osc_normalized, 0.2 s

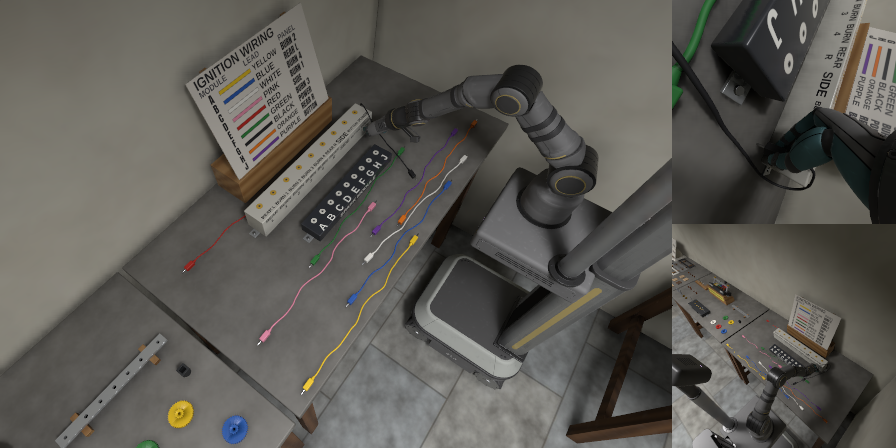R 629 -1 893, 47 -52 -71, 60 78 -17, 3, tips 12 27 105, 13 49 106, 5 37 62. Base. Camera 159 859 1873, 30 -43 -85, -81 -59 1

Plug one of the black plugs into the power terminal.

[0.000, 0.000, 0.000, 0.000, 0.000, 0.000, 0.99, 0.011, 0.109, -0.049, 0.020, -0.106, -0.054, 0.003, 0.001, -0.018, 0.000, 0.000, 0.000]
